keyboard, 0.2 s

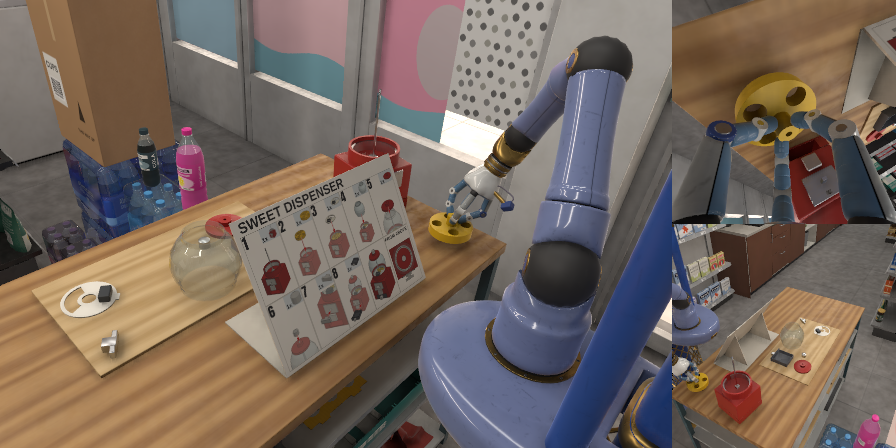R 333 690 1074, -44 90 0, -90 -44 1, 21, tips 0 -17 143, 18 7 145, -18 7 145. Base. Camera 766, 3 56 83, 100 -5 0

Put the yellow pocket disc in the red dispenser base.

> x15 B 0 0 0.1
